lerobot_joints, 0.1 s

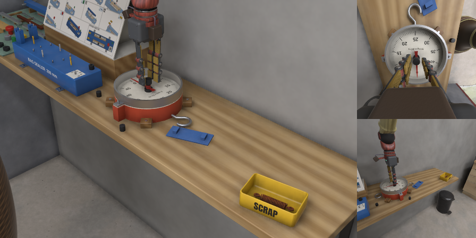R joints 8 32 31 74 0 44 92, 680 -88 96, -1 0 -100, -98 17 1, 32. Torso joints 313. Camera -236 -845 723, 68 48 -55, 58 -82 0
{"j1.pos": 7.7, "j2.pos": 32.1, "j3.pos": 30.5, "j4.pos": 73.9, "j5.pos": -0.1, "j6.pos": 43.7, "j7.pos": 92.4, "grip.pos": 25, "t1.pos": 312.6}

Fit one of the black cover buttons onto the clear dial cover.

{"j1.pos": 7.7, "j2.pos": 31.3, "j3.pos": 30.3, "j4.pos": 74.3, "j5.pos": -0.1, "j6.pos": 44.3, "j7.pos": 92.4, "grip.pos": 25, "t1.pos": 312.6}
